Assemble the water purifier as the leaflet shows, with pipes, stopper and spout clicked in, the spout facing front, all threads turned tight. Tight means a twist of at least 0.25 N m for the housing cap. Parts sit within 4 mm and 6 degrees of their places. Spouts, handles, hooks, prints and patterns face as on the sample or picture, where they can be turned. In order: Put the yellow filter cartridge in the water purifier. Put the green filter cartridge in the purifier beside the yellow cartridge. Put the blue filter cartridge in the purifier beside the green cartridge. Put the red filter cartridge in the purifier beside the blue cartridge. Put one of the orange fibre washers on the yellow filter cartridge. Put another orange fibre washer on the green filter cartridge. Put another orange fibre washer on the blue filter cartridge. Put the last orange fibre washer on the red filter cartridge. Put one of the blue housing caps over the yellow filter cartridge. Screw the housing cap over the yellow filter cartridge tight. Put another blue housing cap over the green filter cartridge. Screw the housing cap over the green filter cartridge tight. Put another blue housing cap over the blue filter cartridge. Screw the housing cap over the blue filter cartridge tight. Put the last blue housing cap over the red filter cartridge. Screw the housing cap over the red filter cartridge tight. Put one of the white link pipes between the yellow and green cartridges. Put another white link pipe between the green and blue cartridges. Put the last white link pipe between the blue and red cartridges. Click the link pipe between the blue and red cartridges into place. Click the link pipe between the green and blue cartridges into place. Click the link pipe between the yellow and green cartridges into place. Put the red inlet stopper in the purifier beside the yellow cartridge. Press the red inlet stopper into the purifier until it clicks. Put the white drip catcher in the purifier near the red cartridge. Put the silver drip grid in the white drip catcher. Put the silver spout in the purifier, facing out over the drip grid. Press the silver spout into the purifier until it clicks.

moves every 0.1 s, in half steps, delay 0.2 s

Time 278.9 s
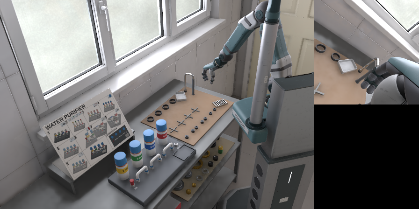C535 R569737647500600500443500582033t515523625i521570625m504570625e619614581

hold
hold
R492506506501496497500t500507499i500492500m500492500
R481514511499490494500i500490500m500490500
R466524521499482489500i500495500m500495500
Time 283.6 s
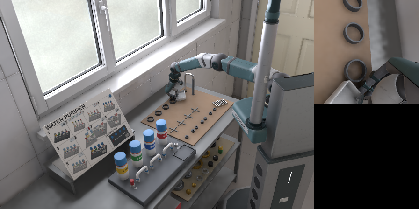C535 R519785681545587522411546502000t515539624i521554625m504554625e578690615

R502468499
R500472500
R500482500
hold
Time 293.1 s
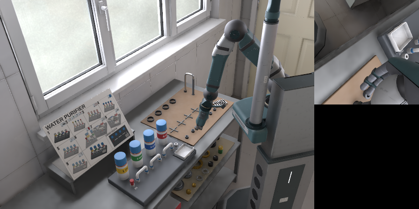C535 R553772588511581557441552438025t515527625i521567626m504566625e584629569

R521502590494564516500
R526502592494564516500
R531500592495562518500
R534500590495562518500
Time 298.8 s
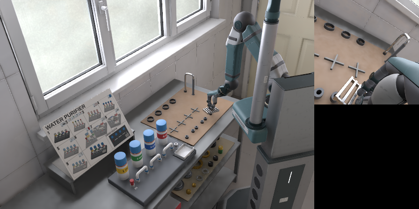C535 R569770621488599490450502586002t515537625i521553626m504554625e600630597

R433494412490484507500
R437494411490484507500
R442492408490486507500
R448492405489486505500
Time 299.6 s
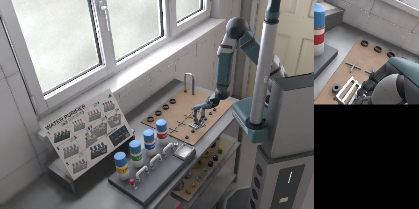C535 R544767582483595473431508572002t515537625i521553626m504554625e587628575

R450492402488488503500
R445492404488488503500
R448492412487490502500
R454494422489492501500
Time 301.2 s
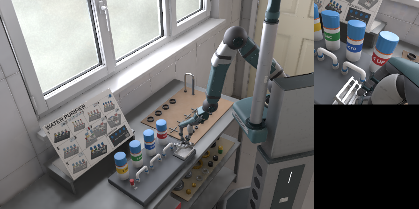C535 R524765543486589457418515556002t515537625i521553626m504554625e580630553

R501520502
R501514511500502500500
R499506516500504500500
R498506510
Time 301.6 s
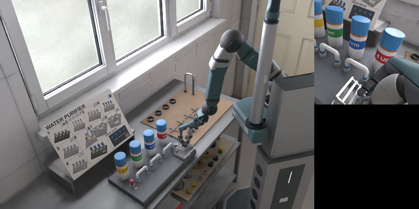C535 R524769543487590458417514554002t515537625i521553626m504554625e577633552

R500512500
R500516496
R499518494500498500500
R501516493
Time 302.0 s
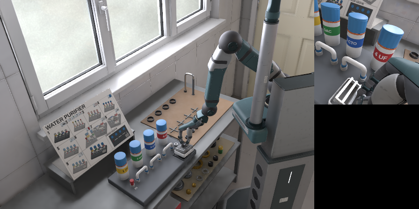C535 R524771544486590458418514555002t515536625i521553626m504554624e575635553

R504514494500498500500t500509497i499494497m501499500
R500514491
R496514491500498500500
R497510493
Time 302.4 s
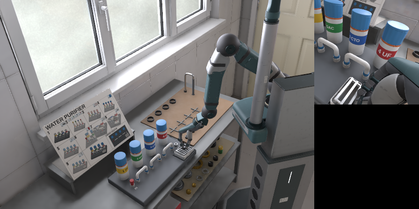C535 R523774543487590458417513554003t516534625i521552625m504553623e573638552

Rt498512496i500495498m500502502
hold
hold
R500500496t500508498i499497499m500499501
Rt500503499i500499499m500499500
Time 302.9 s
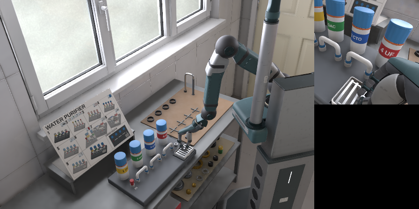C535 R523775542487590458417513553004t515534625i521552625m504554624e572639552

R498498496t500499500i500501500m500501500
R499496498t500497500i500503500m500504500
R500492500t500495500i500505500m500506500
R501488502t500495499i500510500m500508500
R502482504500502500500t500499500m500505501
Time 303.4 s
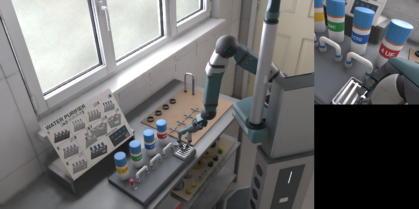C535 R523775542487590458417513553008t515532625i521554625m504556624e572639552

R503476505t500501500m500503501
R507468510500502500500
R513468514500504500500
R509480509
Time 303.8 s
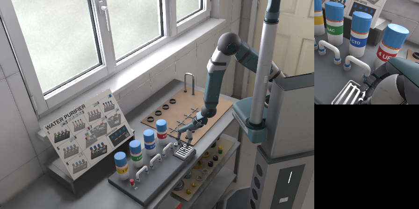C535 R523771543487590458417513554019t515529625i521563625m504563625e575636552

hold
hold
R502498513499504498500t500495499i500505500m500506500
R505494529498510496500t500492499i500508500m500509500
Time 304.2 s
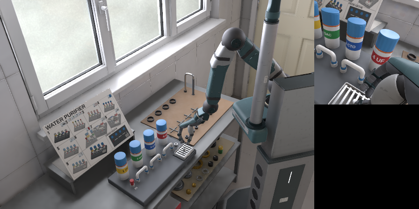C535 R524767545486590458418513556018t515530625i521564625m504563625e578632553

R507490552497516495500t500493500m500507500
R510486571497522493500
R513482591495528489500
R515480606494534487500
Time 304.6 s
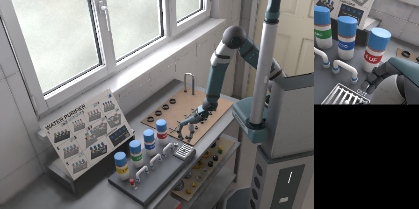C535 R525766551485589458422516561032t515523624i521570625m504571625e580630557

R516480612494534487500
R517480614494534487500
R517480614492536488500
R517480614493536490500
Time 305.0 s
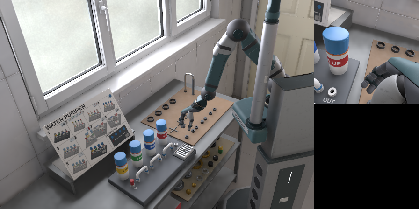C535 R528761572483589458441525577035t515522625i521572625m504571625e586626566

R519480613493534490500
R520480615492532488500
R520480615492532488500
R520480615491532491500
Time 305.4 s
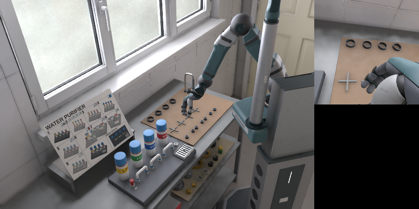C535 R531757595478588457465534587035t515522625i521572625m504571625e592624576

R519480613491530491500
R519480613491530491500
R519480613489530492500
R520480610489528492500
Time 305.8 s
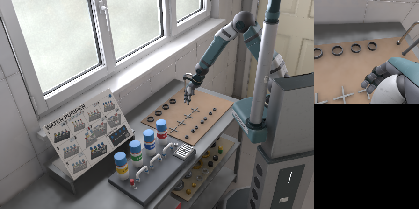C535 R534752619475586456490542590035t515522625i521572625m504571625e596625584

R520480610490526494500
R520480610490526494500
R520480610490524494500
R517480609490524494500
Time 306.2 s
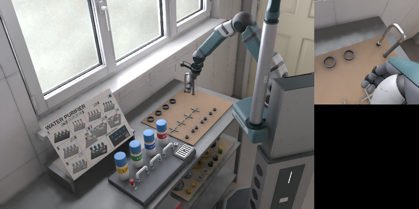C535 R537748643471585456512549586035t515522625i521572625m504571625e598630595

R516480608490524494500
R518482607490522494500
R518482607490522494500
R515484606490522494500
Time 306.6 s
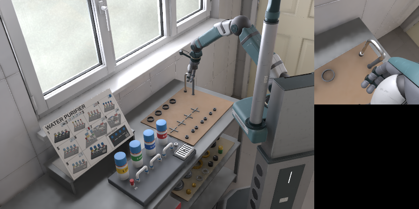C535 R541743667467583455531555578035t515522625i521572625m504571625e598639606

R514488598491518495500
R511490583491516495500
R506492559495512498500
R504496536497506499500
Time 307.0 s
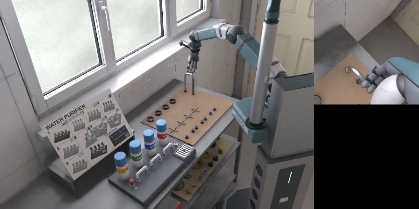C535 R544740690464581453545559567035t515522625i521572625m504571625e598657620

R502496517
hold
hold
hold
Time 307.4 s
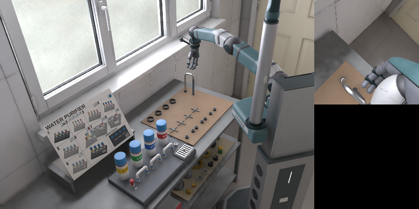C535 R546739699463580453550560562035t515522625i521572625m504571625e597673626

hold
R498512496500504500500
R497526493500506500500
R496540491500504500500
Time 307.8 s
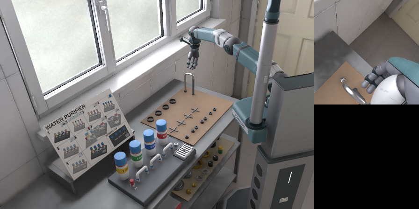C535 R546739699463580453550560562035t515522625i521572625m504571625e597673626

R496546491
R495538494
R496522497
R499510498
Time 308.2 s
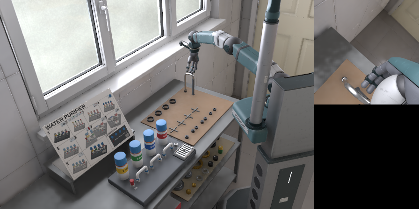C535 R545747697461580454552560561035t515522625i521572625m504571625e597673625

hold
hold
hold
Rt500507500i500496500m500495500
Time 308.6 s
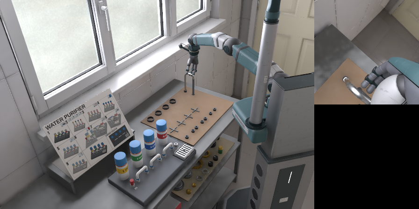C535 R544750697461580454552560561035t515522625i521572625m504571625e596674625

hold
Rt500506500i500496500m500495500
Rt500506500i500496500m500495500
Ri500496500m500495500
Rt500505500i500496500m500495500
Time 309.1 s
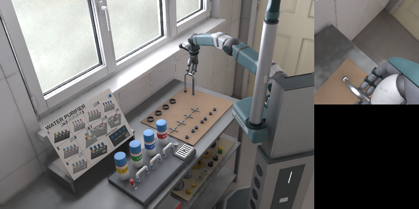C535 R544750697461580454552560561023t515529625i521567625m504566625e596674625

Rt500505500i500496500m500495500
Rt500505500i500496500m500495500
Rt500505500i500496500m500495500
Rt500500499i500496500m500500499
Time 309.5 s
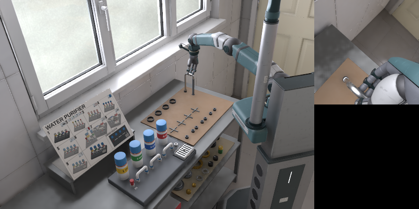C535 R544750697461580454552560561012t515534625i521562625m504560625e596674625

Rt500500499i500495500m500501499
Rt501510497i500497499m500496498
Rt501517495i499494497m500493498
Rt502522493i499491496m500492498
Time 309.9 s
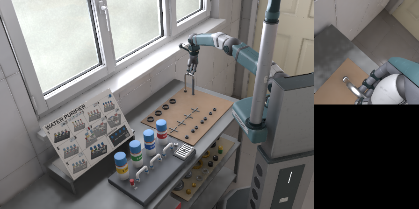C535 R544750697461580454552560561010t515534625i521558626m504560625e596674625

Ri499490496m500492497
R500496500
R500492500i500489496
R500484500m501491496
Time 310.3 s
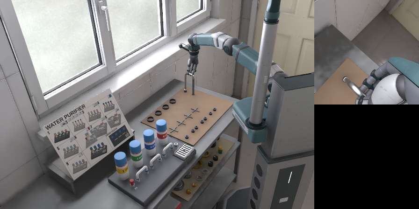C535 R544750697461580454552560561007t515537625i521559625m503559626e596674625

R500476496
R498470487
R496470473500502500500
R492472451500504500500
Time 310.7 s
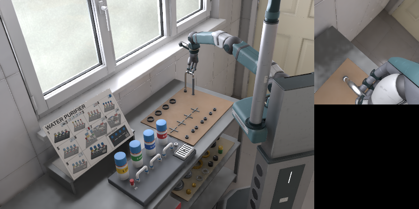C535 R544746696461580454552560561007t516537625i522559625m504559626e596672625

R489480427500506500500
R486488407500508500500
R484494397500508500500
R482498393500508500500
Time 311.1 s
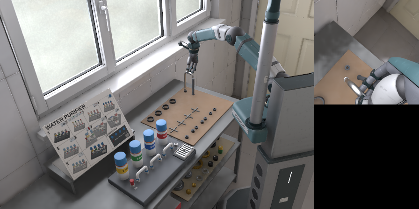C535 R542741684459580456554560559007t516537625i522559625m504559626e597656618

R484500392499506498500
R485498394497506499500
R483498395
R482498393500504500500
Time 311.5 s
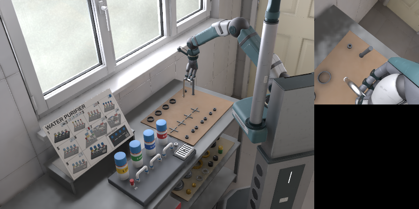C535 R538741660457580458557560556007t516537625i522559625m504559626e596639605

R484498392
R485498394t501518493
R483498395499500498500
R483498395
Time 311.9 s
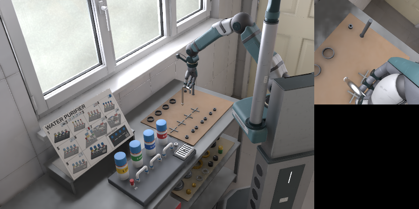C535 R534740636455580460559560554007t516537625i522559625m504559626e596629593

R485498394
R485498394
R483498395500498500500
R483498395500496500500
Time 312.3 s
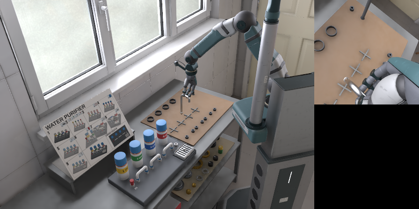C535 R530740613455580460559560554007t516537625i522559625m504559626e596624581

R483498395499494498500
R485496394499494498500
R485498394500494500500
R483498395500494500500
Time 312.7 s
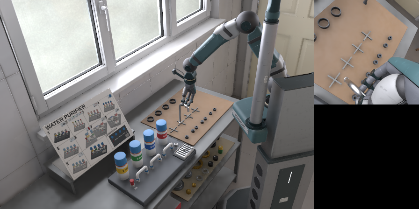C535 R527740589457580458557560556007t516537625i522559625m504559626e596620571

R484498401500494500500t500518493m501490495
R485498414
R490498434500496500500
R492498455
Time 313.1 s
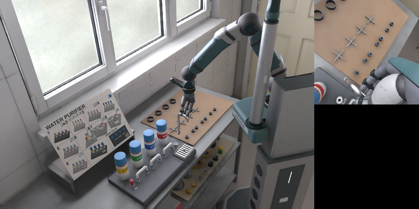C535 R523740566458580457555560558007t516537625i522559625m504558626e596619561

R495500476
R498500492
hold
hold
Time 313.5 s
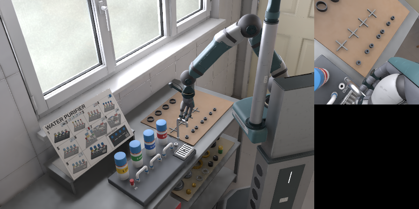C535 R522739558459580456554560559007t516537625i522559625m505558625e595619557

hold
R498500496500498500500
R496500491
R490502485500496500500
R486502480500494500500
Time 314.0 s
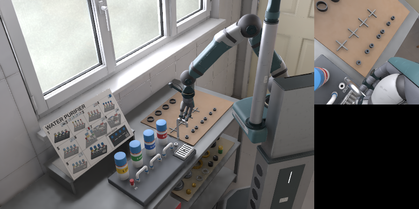C535 R522739557459580456554560559007t516537625i522559625m505558625e595619557

R486502480500494500500
R490504483500496500500
R493506490
R496508497
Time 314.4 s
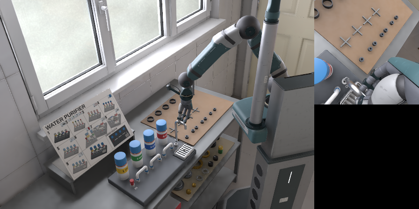C535 R519740553461580454552560561007t516537625i522559625m505558625e593621555

R500508500
R502508499
R500506500
R500504500
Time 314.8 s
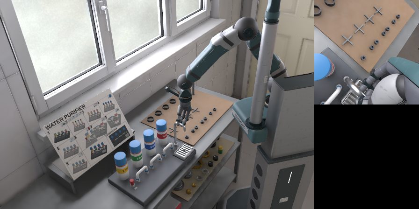C535 R518742552462580454552560561007t516537625i522559625m505558625e591622555

hold
hold
R500500500
hold
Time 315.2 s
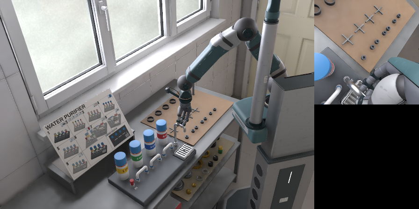C535 R518743552461580454552560561007t516537625i522559625m505558625e590622555

hold
R503502501
R504506500
R504506500
R504506500500498500500
hold
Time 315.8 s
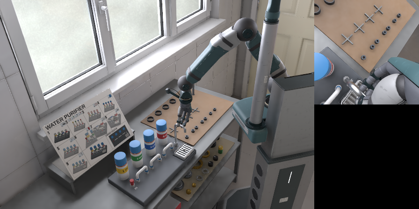C535 R519744552461580454552560561007t516537625i522559625m505558625e590622555

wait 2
Rt500509497i499495498m500495498
Rt500501500i500501500m500499500
Rt500498500i500502500m500502500
Rt500497500i500504500m500504500
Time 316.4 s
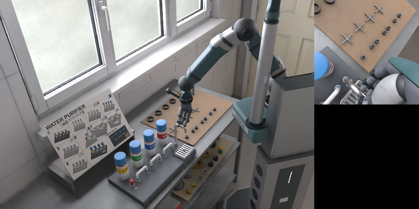C535 R519744552462580454551560562007t515536625i521559625m505558625e590622555

Rt500489499i500511500m500511499
Rt500483499i500515500m500515500
Rt500487499i500510500
Rt500494500m500506500
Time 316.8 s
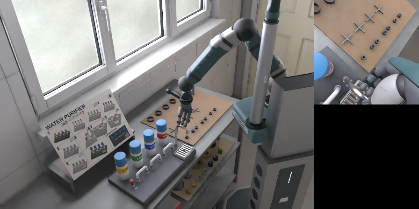C535 R519744552462580454551560562023t515528625i522567625m505566625e590622555

hold
hold
R508500494
R523500482500496500500
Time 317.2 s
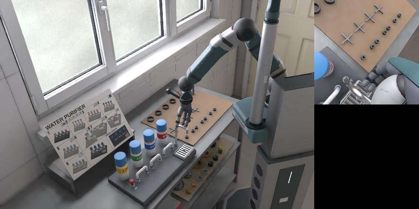C535 R519744552462580454551560562040t515519624i522574625m505575625e590622555

R524500480500494500500
R513498489
R504500498
hold
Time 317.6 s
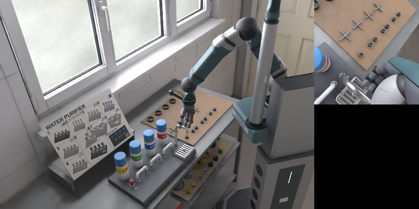C535 R523744549463580453549560563040t515519624i522574625m505575625e592621554

hold
R489512501
R480526501500498500500
R479536493500494500500
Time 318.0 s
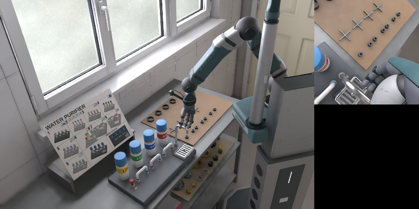C535 R523745549463580453549560563040t515519624i522574625m505575625e592621553

R481542485500490500500
R483544479501492502500
R484546477501494502500
R485544478
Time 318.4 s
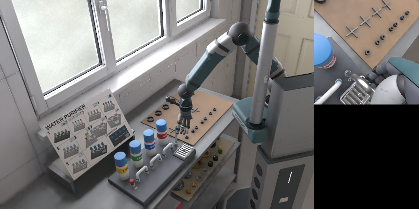C535 R518753547466580451546560565040t515519624i522574625m505575625e585626553

R486538480
R492528488500500500500
R498516496
R495506504500504500500
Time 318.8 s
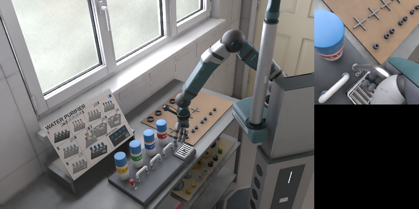C535 R515762542467580450545560566040t515519624i522574625m505575625e578633550

R492504506500506500500
R490504507500506500500
R492504506500504500500
hold
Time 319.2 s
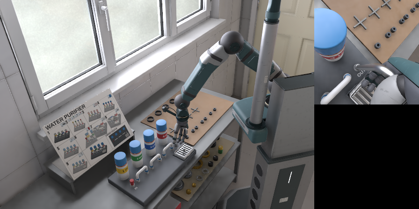C535 R514763542465580451547560565040t515519624i522574625m505575625e576634550

R499506503
hold
hold
R500510500
R500516500
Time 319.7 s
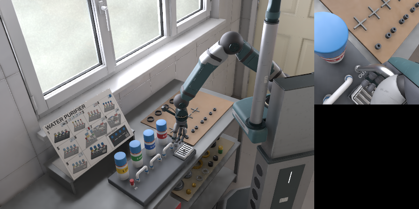C535 R513763543465580452547560564040t515519624i522574625m505575625e576635550

R500522500
R498528501
R500532500
R500536500t500501499
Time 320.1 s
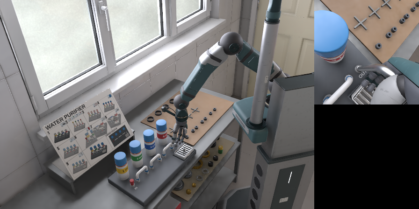C535 R513764543464580452547560564041t515519624i522574625m505575625e575635550

R500536500500500500500
Rt500502500
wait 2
R500526500500502500500t500503500
R498514501501504502500
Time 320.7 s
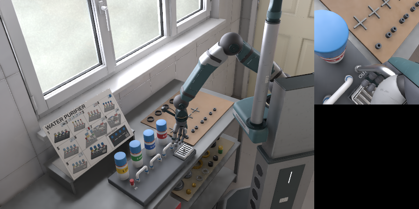C535 R513764543465580452548560564041t515518624i522574625m505575625e574636551

R498498501499506503500
R502482504499508503500
R507466510
R515454517499504503500
